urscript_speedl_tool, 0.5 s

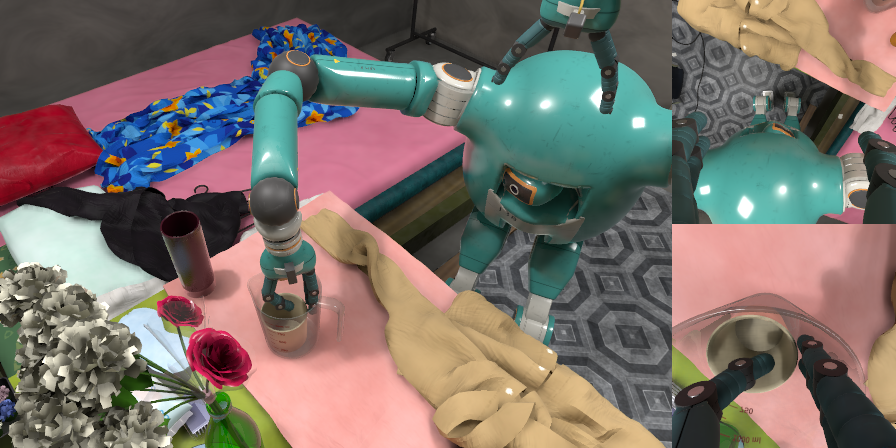R -72 729 524, 9 99 -4, 97 -8 23, 20, tips 0 -17 144, 12 20 158, -12 21 157. L 303 369 633, 0 100 0, -89 0 46, 126, tips 0 75 145, 12 -74 147, -12 -74 147. Camera 835, -1 71 70, 100 1 0

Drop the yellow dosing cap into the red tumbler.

speedl(in_tool([-0.012, 0.011, -0.154, 0.00, 0.00, 0.00]), a=5) # right
rq_move(220) # right
set_thumb([0.000, 0.006, -0.003]) # right
set_index([0.000, 0.000, 0.000]) # right
set_middle([0.000, 0.000, 0.000]) # right
speedl(in_tool([0.000, 0.000, 0.000, 0.00, 0.00, 0.00]), a=5) # left
rq_move(0) # left
set_thumb([0.000, 0.000, 0.000]) # left
set_index([0.000, 0.000, 0.000]) # left
set_middle([0.000, 0.000, 0.000]) # left
